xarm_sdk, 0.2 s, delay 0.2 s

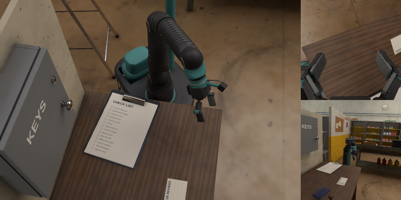R 538 -105 998, 56 -6 -83, 39 -86 32, 96. Camera 1008 -623 2210, -45 27 -85, 56 82 -4
arm.set_servo_cartesian([538.1, -104.8, 997.5, 158.7, -27.1, 34.5])
arm.set_gripper_position(850)

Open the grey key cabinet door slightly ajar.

arm.set_servo_cartesian([505.0, -170.2, 1037.7, 142.9, -20.4, 33.8])
